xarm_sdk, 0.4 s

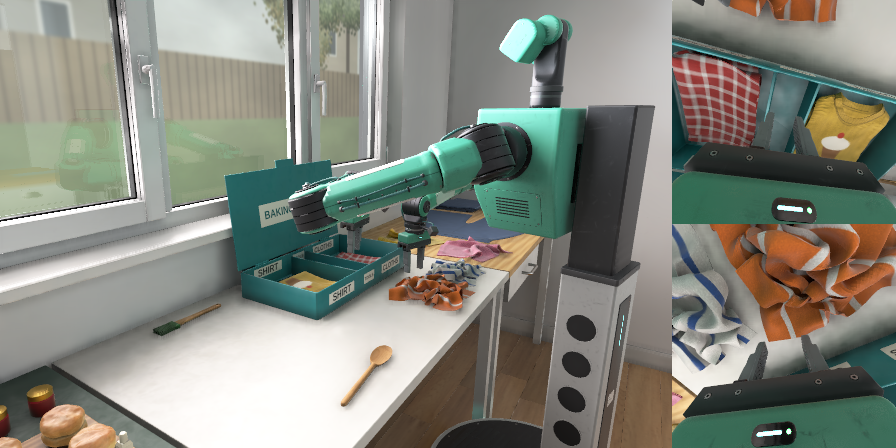R 419 25 44, 0 -1 -100, 9 100 -1, 51. L 524 201 125, 5 1 -100, -29 96 0, 29. Base. Camera -438 1191 543, 70 -67 -24, -69 -73 0
right.set_servo_cartesian([419.0, 25.0, 43.6, -179.6, -0.3, 175.0])
right.set_gripper_position(391)
left.set_servo_cartesian([524.5, 200.8, 124.5, -179.9, 2.8, -163.4])
left.set_gripper_position(223)
base.move(0.0, 0.0, 0.0)

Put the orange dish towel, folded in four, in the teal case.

right.set_servo_cartesian([418.7, 24.6, 39.3, -179.6, -0.3, 175.0])
left.set_servo_cartesian([448.3, 205.2, 123.0, -179.9, 0.1, -158.3])
left.set_gripper_position(300)
base.move(0.0, -0.1, 0.0)
